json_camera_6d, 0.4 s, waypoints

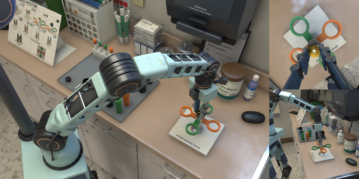R 270 90 1134, 11 63 77, 48 64 -59, 27. Base. Camera 1077, -3 -66 -75
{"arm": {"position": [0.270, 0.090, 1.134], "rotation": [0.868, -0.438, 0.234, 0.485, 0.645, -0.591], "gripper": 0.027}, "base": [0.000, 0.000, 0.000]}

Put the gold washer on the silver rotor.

{"arm": {"position": [0.277, 0.093, 1.140], "rotation": [0.845, -0.520, 0.124, 0.485, 0.650, -0.584], "gripper": 0.025}, "base": [0.000, 0.000, 0.000]}
